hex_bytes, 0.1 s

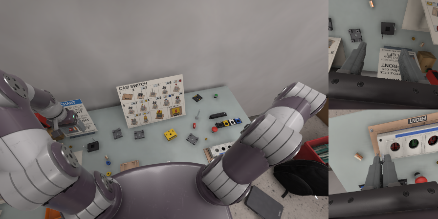R 463 781 324, 1 100 0, -97 1 -23, 8. L -426 613 307, 0 100 1, -98 0 -18, 64. Base. Camera 891, 0 82 57, 100 0 0

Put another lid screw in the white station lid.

7E8808816800800800FEF80080080080080080050A800800800
